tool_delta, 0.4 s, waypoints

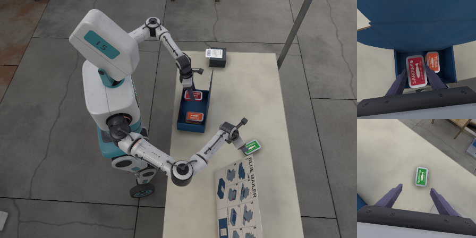R 291 1281 561, 39 90 17, 45 -3 -89, 96. L 47 1268 865, 22 97 -12, -10 -11 -99, 60. Base. Camera 2208, -3 87 48, 100 3 0

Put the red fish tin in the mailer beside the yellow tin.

R556524567503503502500 L497490592497505506494 B500500500
